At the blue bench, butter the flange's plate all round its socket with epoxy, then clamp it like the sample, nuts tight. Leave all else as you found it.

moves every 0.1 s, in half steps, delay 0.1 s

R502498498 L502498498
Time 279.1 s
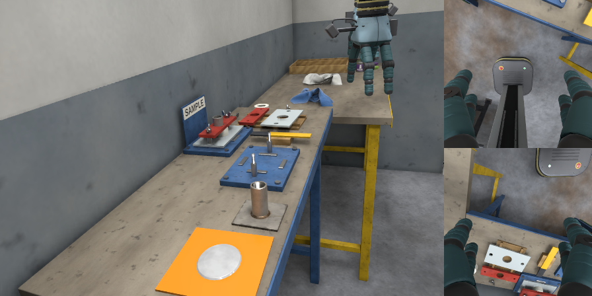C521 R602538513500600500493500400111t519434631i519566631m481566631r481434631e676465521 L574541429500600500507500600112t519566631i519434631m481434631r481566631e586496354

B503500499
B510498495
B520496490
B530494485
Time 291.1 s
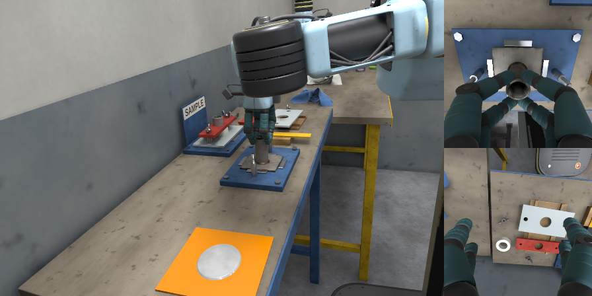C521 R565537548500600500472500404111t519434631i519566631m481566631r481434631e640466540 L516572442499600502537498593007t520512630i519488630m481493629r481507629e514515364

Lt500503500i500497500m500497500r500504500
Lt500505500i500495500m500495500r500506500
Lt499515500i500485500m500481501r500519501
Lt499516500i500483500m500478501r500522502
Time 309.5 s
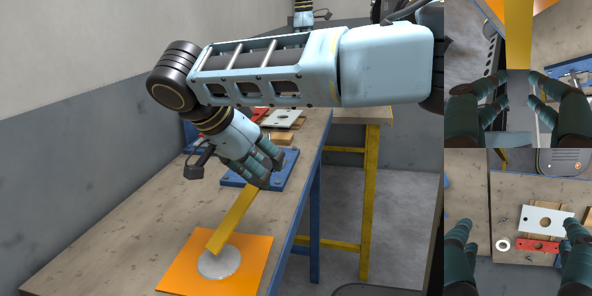C521 R565537547500600500472500404111t519434631i519566631m481566631r481434631e640466540 L509561373546581536439500579021t518519630i519481630m481481631r481519630e551511318

hold
L502498500
hold
hold
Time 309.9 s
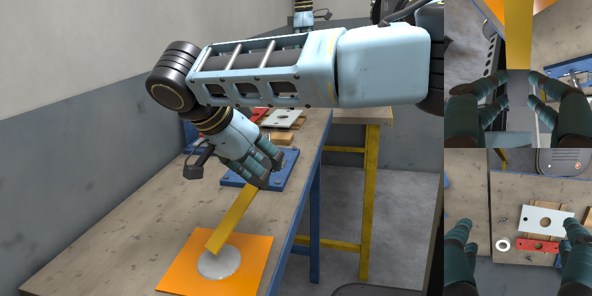C521 R565537547500600500472500404111t519434631i519566631m481566631r481434631e640466540 L509561374546581536439500579021t518519630i519481630m481481631r481519630e551511318

L502510500504500498500
L504522500506500494500
L506530500508500492500
L508528502508500492500
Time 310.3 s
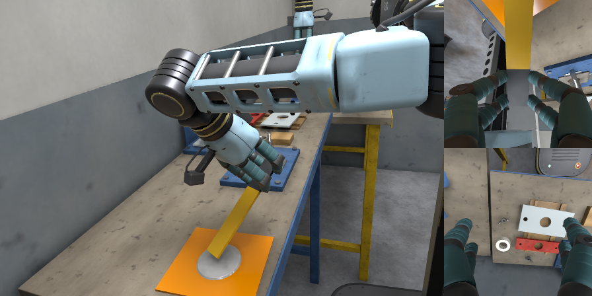C521 R565537547500600500472500404111t519434631i519566631m481566631r481434631e640466540 L509564374548579538439500579021t518519630i519481630m481481631r481519630e551512318

L512520505m500532482r500468483
L517510511
L515502511
hold
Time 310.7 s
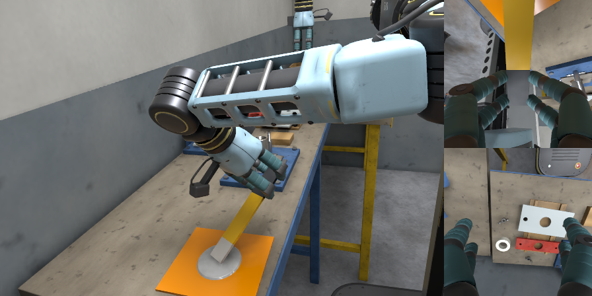C521 R565537547500600500472500404111t519434631i519566631m481566631r481434631e640466540 L511566375550577539439499579021t518519630i519481630m481481631r481519630e551513318

L504500502
hold
hold
L502484500
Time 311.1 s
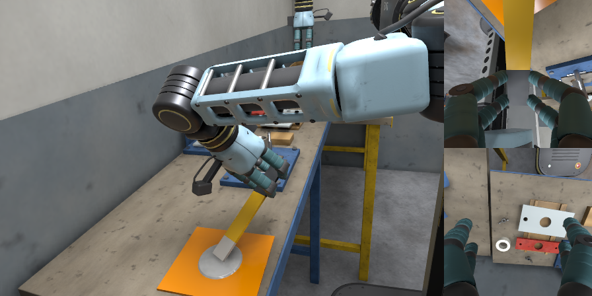C521 R565537548500600500472500404111t519434631i519566631m481566631r481434631e640466540 L512566375550577539439499579021t518519630i519481630m481481631r481519630e551513318

L504464500
L508440508502504500500
L515426519500508502500
L528426541498520504500
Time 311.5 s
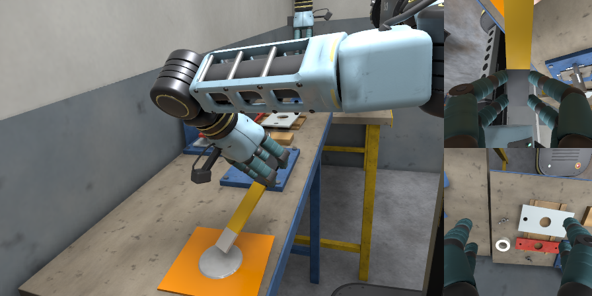C521 R565537547500600500472500404111t519434631i519566631m481566631r481434631e640466540 L512560376550577539440499580021t518519630i519481630m481481631r481519630e552512318

L539436562498530506500
L546454574496538508500
L546468578496542508500e447514531
L544482578496544506500
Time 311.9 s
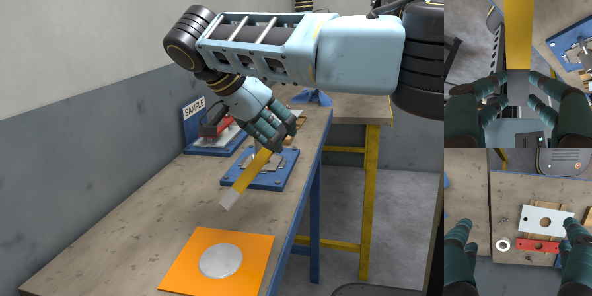C521 R565537547500600500472500404111t519434631i519566631m481566631r481434631e640466540 L520549388553581526458498591021t518519630i519481630m481481631r481519630e546513321

L542490576498544504500
L538494574498544502500
L533496573498542502500
L529498573500544500500
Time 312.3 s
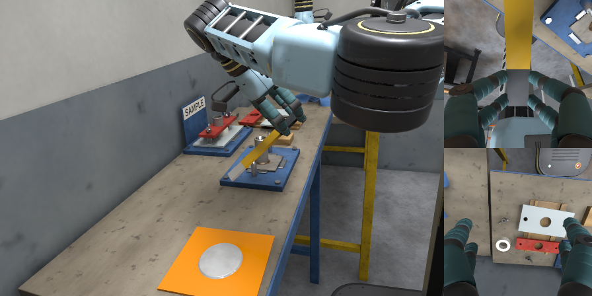C521 R565537547500600500472500404111t519434631i519566631m481566631r481434631e640465540 L526548401556582510483500599021t518519630i519481630m481481631r481519630e534517331

L525498571500544498500e434512579
L519496571500544496500e436496583
L515494571500542494500e440482587
L509498574500542492500e444478595
